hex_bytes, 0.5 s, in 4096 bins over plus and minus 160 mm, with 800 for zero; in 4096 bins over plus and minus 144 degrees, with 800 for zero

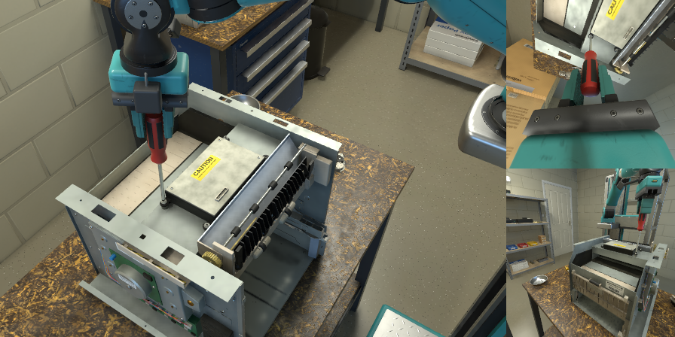R -138 446 499, -8 100 -1, 100 8 5, 27. Camera 941, 0 73 68, 100 0 0

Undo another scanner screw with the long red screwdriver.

80B8347FE7FF8004A3D19
